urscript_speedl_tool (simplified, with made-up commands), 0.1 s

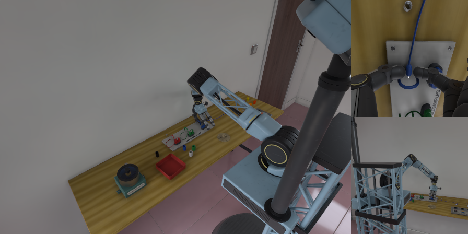R 157 1033 1335, 11 98 -14, 60 -18 -78, 13, tips 0 -20 158, 30 117 163, 0 17 160, -30 119 162. Base. Camera 1051, -3 59 81, 100 5 0

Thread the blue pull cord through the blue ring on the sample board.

speedl(in_tool([0.004, -0.003, 0.005, 0.00, 0.00, 0.00]), a=5)
rq_move(232)
set_thumb([0.000, 0.000, 0.000])
set_index([0.000, 0.000, 0.000])
set_middle([0.000, 0.000, 0.000])
set_ring([0.000, 0.000, 0.000])
set_base([0.000, 0.000, 0.00])
